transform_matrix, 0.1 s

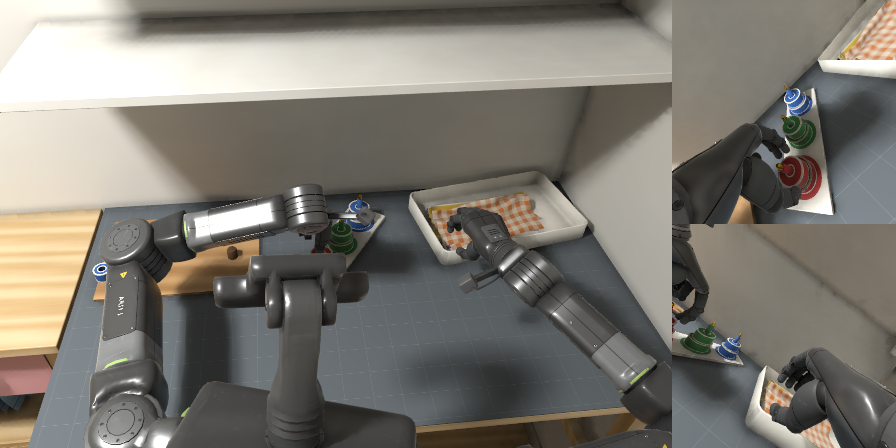R 626 -198 106, 54 30 -79, 69 38 61, 30, tips 15 24 124, 21 69 125, 4 69 125, -13 70 122, -28 72 109. L 587 70 66, 0 0 -100, -99 -12 0, 49, tips 15 -15 125, 24 -79 126, 6 -78 125, -10 -40 65, -22 -39 59. Base. Camera -198 -105 855, 73 14 -67, 19 -98 1
right matrix: -0.481 0.694 0.536 0.626 0.877 0.377 0.298 -0.198 0.004 0.613 -0.790 0.106; gripper: 0.030; thumb: 0.015 0.024 0.124; index: 0.021 0.069 0.125; middle: 0.004 0.069 0.125; ring: -0.013 0.070 0.122; little: -0.028 0.072 0.109
left matrix: 0.122 -0.993 -0.001 0.587 -0.993 -0.122 0.001 0.070 -0.001 0.001 -1.000 0.066; gripper: 0.049; thumb: 0.015 -0.015 0.125; index: 0.024 -0.079 0.126; middle: 0.006 -0.078 0.125; ring: -0.010 -0.040 0.065; little: -0.022 -0.039 0.059
base: 0.000 0.000 0.000

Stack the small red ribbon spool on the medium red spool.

right matrix: -0.481 0.693 0.537 0.626 0.877 0.378 0.297 -0.198 0.003 0.613 -0.790 0.107; index: 0.021 0.070 0.125; middle: 0.004 0.070 0.125
left matrix: 0.122 -0.993 -0.002 0.587 -0.993 -0.122 0.002 0.070 -0.002 0.002 -1.000 0.096; gripper: 0.048; index: 0.024 -0.078 0.126; middle: 0.006 -0.079 0.125; ring: -0.010 -0.041 0.065; little: -0.021 -0.039 0.059
